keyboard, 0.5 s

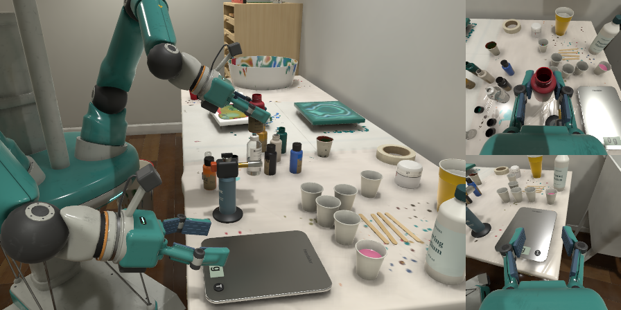R -35 337 441, 87 34 37, 39 0 -92, 64. L 60 242 774, 86 50 10, 11 1 -99, 33. Camera 473, 0 41 91, 100 1 0

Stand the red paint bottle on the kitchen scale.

L> d9 f1 s130 e15 x1
